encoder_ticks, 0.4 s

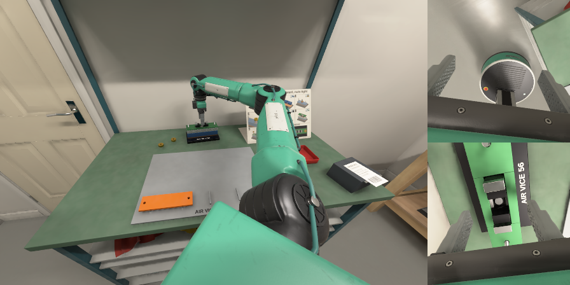R joints 120 72 -121 68 -81 91 -50, 566 -686 123, 0 0 -100, -70 72 0, 73. L joints 127 27 -113 69 122 -98 37, 670 208 326, 0 0 -100, 0 -100 0, 110. Torso joints 562. Base. Head -58 36. Camera 101 -76 509, 43 -69 -59, -85 -53 0
3413,2867,673,2824,1124,3086,1475,73,3496,2358,759,2834,3435,936,2471,110,562,0,0,2048,1388,2454

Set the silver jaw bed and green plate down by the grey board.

3362,2876,671,2837,1125,3032,1479,73,3496,2359,759,2834,3435,936,2471,110,562,0,0,2048,1388,2454
